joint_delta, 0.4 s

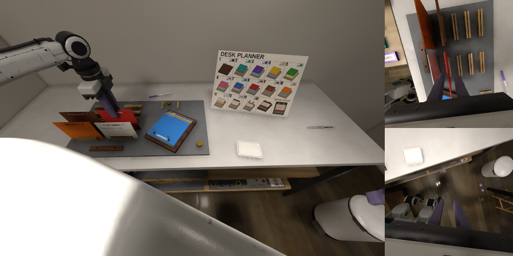R joints 118 74 -104 124 -76 97 -130, 350 -320 1031, 0 0 -100, 0 -100 0, 30. L joints 55 87 -55 100 88 -90 -52, 379 505 937, 0 0 -100, 90 43 0, 27. Torso joints 381. Base. Head 24 52. Camera 139 31 1343, 57 25 -78, 41 -91 0

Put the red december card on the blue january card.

L500500500500500500500473 B500500500
